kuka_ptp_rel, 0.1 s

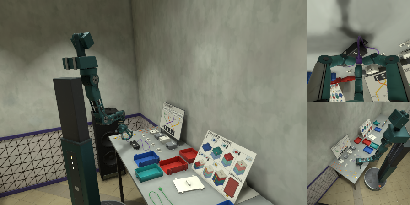R joints -7 6 85 -10 -113 31, 407 -53 64, 26 -46 -85, 88 -24 40, 15, tips 0 -17 137, 15 9 137, -10 6 134. Torso joints 822. Base. Camera -968 -1318 825, 79 56 -23, 56 -82 -6

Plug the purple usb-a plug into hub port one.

PTP_REL {A1 0.61, A2 1.09, A3 -2.32, A4 0.61, A5 0.14, A6 -0.65}
GRIP(0.3)
